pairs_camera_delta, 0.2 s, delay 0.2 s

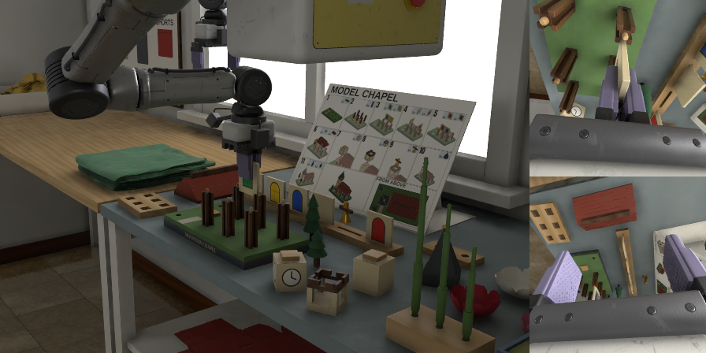R -122 -276 1620, -1 97 26, 79 -15 59, 94. L -32 -9 1298, -1 97 25, 80 -15 58, 5. Base. Camera 459, 1 -97 -26

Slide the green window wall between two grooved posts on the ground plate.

R: position x=+0 y=+0 z=+0 | L: position x=+0 y=+11 z=+3 grip=-5 | base forward=+0 left=+0 turn_left=+0.0
